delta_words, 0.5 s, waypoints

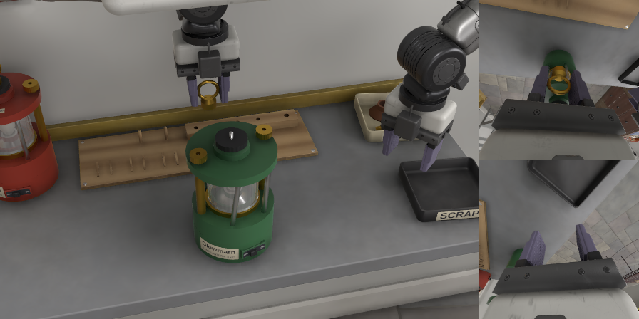R 271 656 782, 0 100 0, 80 0 -60, 55. L -52 573 831, 1 100 1, 98 -1 17, 36. Base. Camera 786, 0 65 76, 100 0 0

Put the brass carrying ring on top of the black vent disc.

R right 0 L right 42 up 61 near 87 cw 12 close 7 B500500499
